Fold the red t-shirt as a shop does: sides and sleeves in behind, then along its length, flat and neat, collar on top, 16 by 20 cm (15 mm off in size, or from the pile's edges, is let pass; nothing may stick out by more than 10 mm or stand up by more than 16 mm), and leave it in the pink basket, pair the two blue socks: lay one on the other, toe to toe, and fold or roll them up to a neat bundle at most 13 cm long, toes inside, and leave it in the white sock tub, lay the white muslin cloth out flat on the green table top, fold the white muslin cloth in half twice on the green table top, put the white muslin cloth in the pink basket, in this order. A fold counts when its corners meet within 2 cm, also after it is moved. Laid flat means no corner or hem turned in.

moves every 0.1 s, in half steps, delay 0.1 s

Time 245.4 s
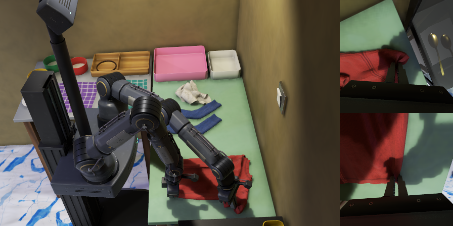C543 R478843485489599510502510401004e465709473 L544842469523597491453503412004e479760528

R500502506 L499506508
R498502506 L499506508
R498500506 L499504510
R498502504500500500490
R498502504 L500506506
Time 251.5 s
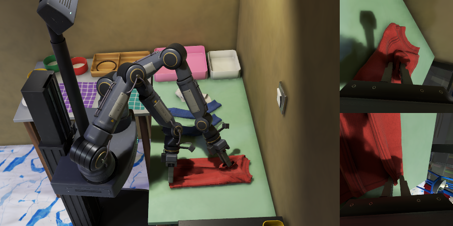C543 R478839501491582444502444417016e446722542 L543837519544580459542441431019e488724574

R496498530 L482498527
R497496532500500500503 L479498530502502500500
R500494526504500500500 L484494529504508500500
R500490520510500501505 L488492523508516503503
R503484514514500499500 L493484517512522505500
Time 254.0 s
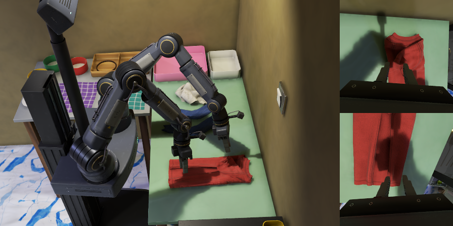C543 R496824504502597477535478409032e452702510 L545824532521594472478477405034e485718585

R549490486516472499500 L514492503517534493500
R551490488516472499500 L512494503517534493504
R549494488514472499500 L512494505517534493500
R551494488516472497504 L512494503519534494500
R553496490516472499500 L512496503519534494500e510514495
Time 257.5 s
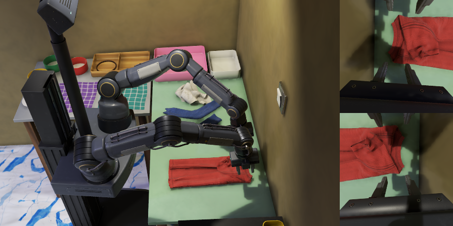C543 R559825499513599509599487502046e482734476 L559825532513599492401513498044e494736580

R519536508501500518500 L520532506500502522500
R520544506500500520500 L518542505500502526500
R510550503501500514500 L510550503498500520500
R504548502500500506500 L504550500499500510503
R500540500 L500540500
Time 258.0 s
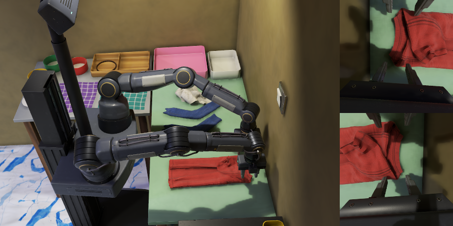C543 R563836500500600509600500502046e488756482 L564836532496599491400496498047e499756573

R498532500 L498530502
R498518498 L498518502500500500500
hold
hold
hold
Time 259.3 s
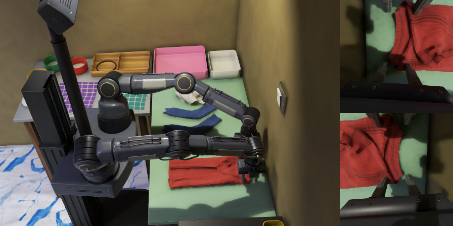C543 R563841500500600509600500502046e489760483 L564841533495599491400495499047e499759571

hold
R496502502 L496502502
R496504502 L496504500
R496504500 L496506500
R496504500 L496504500
R496504500 L498504500
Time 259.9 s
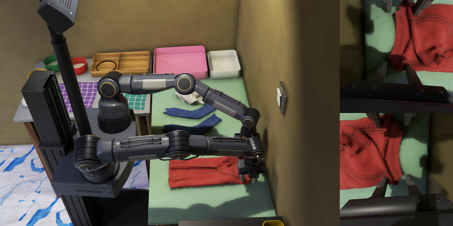C543 R563842500500600509600500502046e489760483 L563842532495599491400495499047e499760571

L498502500
hold
hold
hold
R496502500500500500496 L496500502500500500495
R494502502 L494502502
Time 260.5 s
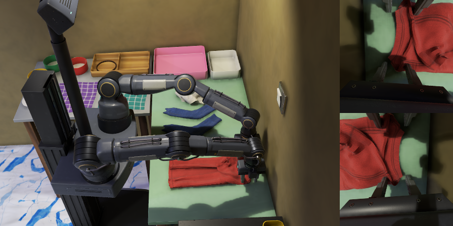C543 R563842500500600509600500502046e489761483 L563843532495599491400495499047e499761571

R492502501500500500492 L494504500500498500491
R492502499 L492502499
R494502500500500498494 L492502499500500500495
R492504499 L492502501
R492504499500500500497 L494504502500500500494
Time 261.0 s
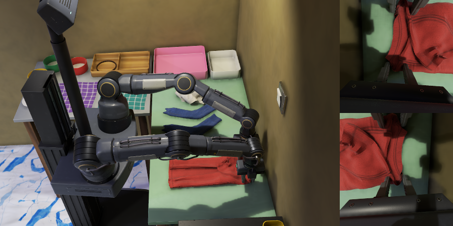C543 R562842500500600509600500502032e489758482 L562843532495599491400495498033e499759572

R492504499 L492504499
R492504501500500500495 L492504499500500500496
L492504499
R492504499500498500496 L492504501500500498496
R490504499 L490504501
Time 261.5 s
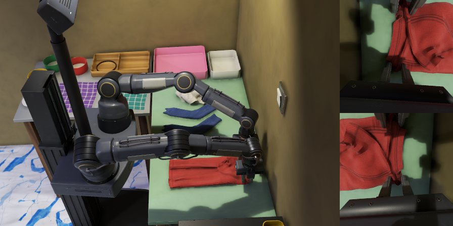C543 R561842500500600509600500502020e488757482 L561843532495599491400495498020e499758573

R490504499500500500495 L492504499500500500495
L492504499
R492504501500500500496 L492504499500500500496
R490504501 L490504499
R490504501500500500496 L492506499500500500497
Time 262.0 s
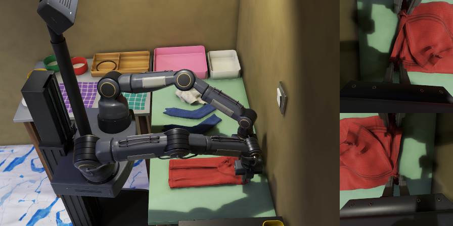C543 R560842500500600509600500502012e488755481 L560843532495599491400495498012e499756574

R490504499 L492504501
R492504499500500500497 L492504501500500500497
R490504499 L490504499
R490504499 L490504499
R490504499 L490504499
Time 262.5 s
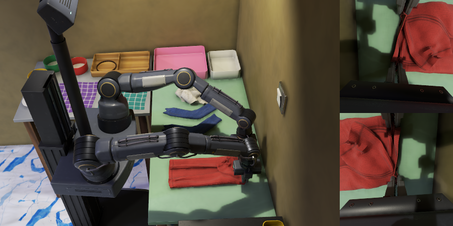C543 R559842500500600509600500502004e488752480 L559843532496599491400495498005e499755575

L492504501
L494506502500500500490
R494506500
hold
R494504500
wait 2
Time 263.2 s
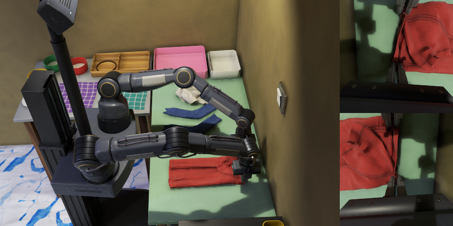C543 R558842500500600509600500502004e488752480 L559843532496599491400496498004e499754575

hold
L494504502
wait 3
L496504500502500502500
Le502520502
hold
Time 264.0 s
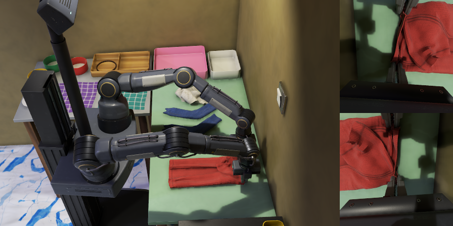C543 R558842500500600509600500502004e488752480 L558843532495600491400495498004e499755576

R494502500 L496500502500500500500e501512512
R492490499 L494488502500500498500e499494512
R490472499498500496500 L490472501500500496500e497472510
R486454501499500492500 L486452501501500492500e493450515
R478442500501500490500 L480442498501500490500
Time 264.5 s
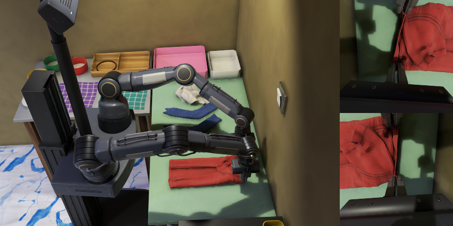C543 R557838500503600508600497502004e486745478 L557838532498600491400498498004e498749579

R470440500501500490500 L470440500499500490500
R462440497501500490500 L462440499499500490500
R450444498499500490500 L452442500501500488500
R442448499499498490500 L442448497501500488500
R440458499501498490500 L438458497501500488500
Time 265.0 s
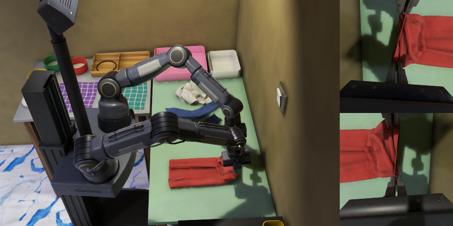C543 R546823500512599508599488502004e476723473 L547823532508599492400508498004e491730586

R436466497501500490500 L436466499501500490500
R432472498499500490500 L434472499501500490500
R428474500499500490500 L430474498499500488500
R428480498501500490500 L428480500499500488500
R426486496501500490500 L424484498501500488500
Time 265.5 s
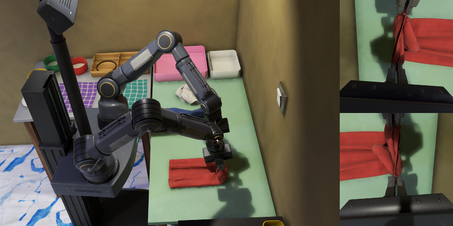C543 R529816499521597509598478502004e463707471 L530816531519598491402519498004e481713588

R428494496499500490500 L428494500501500488500
R426500498499500488500 L426500498501500488500
R426506500501500488500 L428506500501500488500
R426510498501500490500 L426508498501500488500e464468469
R428514498499500490500 L428512498501500488500e467472463
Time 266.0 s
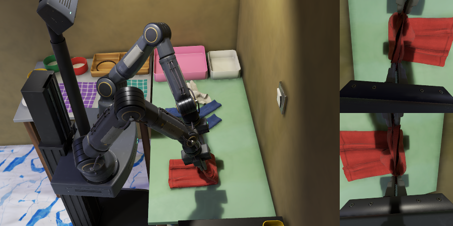C543 R511817498531595509595469502004e451697474 L511817531529595492404529498004e470702582

R430520498499500488500 L430518498501500488500e466476449
R430530500499500488500 L432528500501500486500e467482433
R436536499499500488500 L436536501501500484500e478496426
R446542500499500486500 L446544502501500484500
R454548498499500484500e530550625 L454550500499500484500
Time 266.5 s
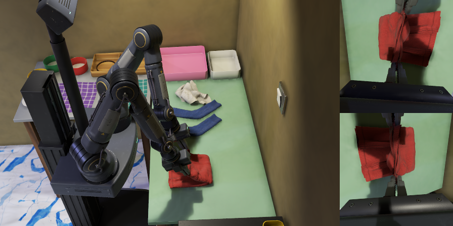C543 R494825498541591508591458502004e449696500 L494824531541591493409541499004e464700566

R466552499499500484500e543568610 L466552499499498482500
R474552498499500484500e549580592 L474552498499498484500
R482544499501500488500e543574568 L482544497499500486500
R490532499501500492500e531558543 L488532497499500490500
R494518500e518532522
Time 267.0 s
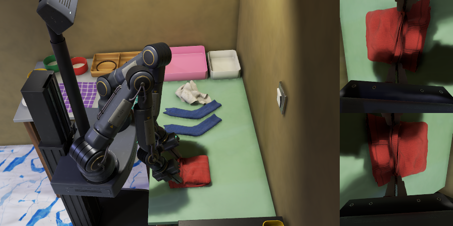C543 R488837498551585508586448502004e459714521 L488837531552585493415552499004e473712554

R496506500500500498500e507512507 L498504500498500498500
hold
hold
hold
hold
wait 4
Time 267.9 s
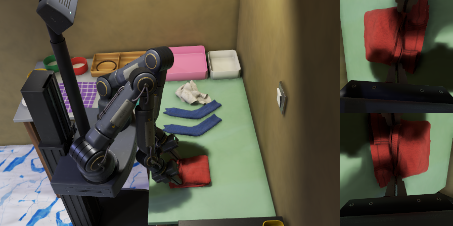C543 R488838497552585508585448502004e459715522 L488837531552585492415552498004e474713554

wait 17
R498498502500500500504 L498500500500500500510
L498500500500500500504
R498498502500500500508 L498500502500500500508
L498498502
L496498500
hold
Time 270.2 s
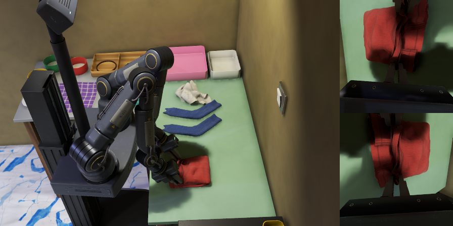C543 R488837498552585508585448502012e459715522 L488837531552585492415552498012e474713554

R496500500500500500507 L498500500500500500507
R496498502 L498500502
hold
hold
L498498500
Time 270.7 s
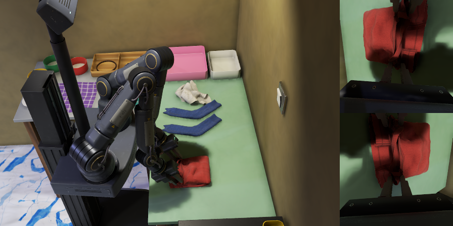C543 R487837498552585508585448502019e459715522 L488837531552585492415552498019e474714554

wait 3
R486500499 L486500499
R474500498500500502500 L474500498502500504500
R462498499502500506500 L462498499502500506500
R458496499501500510507 L460496499499500510507
R462488497501500516500 L462488503499500516500
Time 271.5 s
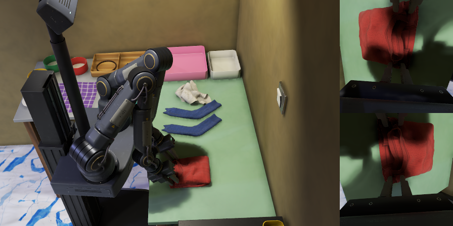C543 R481837498549587508587451502019e458714521 L481837530549587493413549499019e473713553

R468478495502500524519 L467476507500500524519
R480464498504500530500 L479462506500500528500
R490456499503498532524 L492454503499500532517
R506456498502498530500 L506456498498500530500
R520460496500500526507 L514462495496500526506
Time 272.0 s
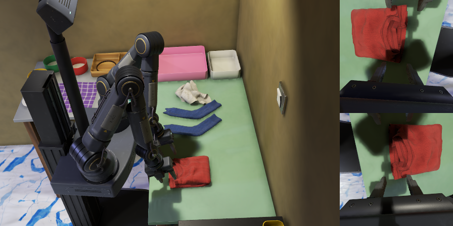C543 R477829497526596511597474502052e449695491 L478828531527596492404526498052e463699565

R528466496498500520500 L518470495496500522500
R526474498499500516500 L516478497499500518500
R512486501501498510500 L508488501499502510500e513506535
L502494502
L498498502500500500500
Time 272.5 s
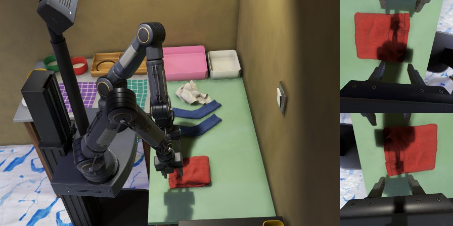C543 R482823497514598511599485502058e447696467 L481823531514598490401514498058e466699578

hold
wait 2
R498500502
R498502502 L498500500
hold
hold
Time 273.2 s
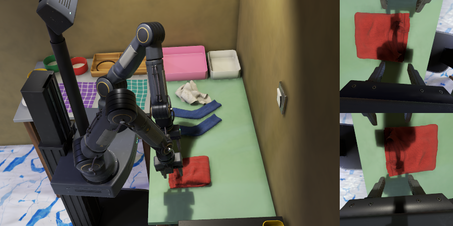C543 R482824497514598511599485502058e448696468 L481824531514598490401514498058e466699577

hold
R496504502 L498506500
R496510504498502502500 L498512500500500502500
R496518506498502504500 L500518498
R498522506 L500524498502500504500
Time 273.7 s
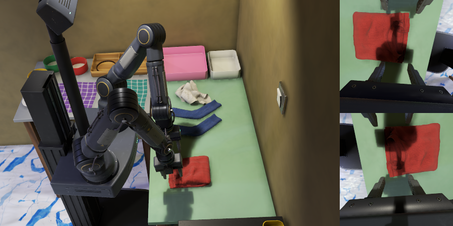C543 R482826497513599510599487502058e450697470 L481826530513599490401513498058e468701576

R498528506500500504500 L498528496502500504500
R498528504498500504500 L498530498502500504500
R498530504498500504500 L498530498
R496530504498500504500 L498530500500500504500
R496532502 L498532500
